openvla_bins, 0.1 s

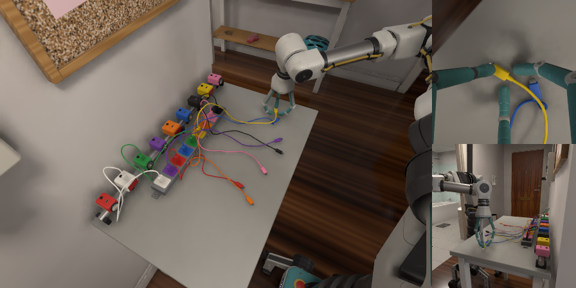R 239 -134 941, 7 46 88, -18 88 -45, 26, tips 0 -19 200, 17 10 200, -17 10 200. Base. Camera 681, -4 -62 -79

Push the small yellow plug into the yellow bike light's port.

128 128 128 128 128 128 38 128 128 128 128 128 128 128 128 128 128 128 128
